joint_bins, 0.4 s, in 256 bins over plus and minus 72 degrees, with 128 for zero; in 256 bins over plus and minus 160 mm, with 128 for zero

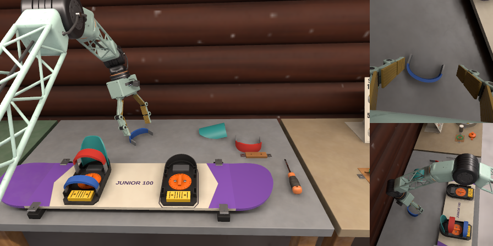R joints 0 61 63 -15 70 125, 957 -82 75, -23 -25 -94, -88 47 9, 142. Torso joints 145. Camera -93 -367 717, 86 5 -51, 4 -100 -3

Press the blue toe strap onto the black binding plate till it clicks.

126 132 121 126 132 145 205 128
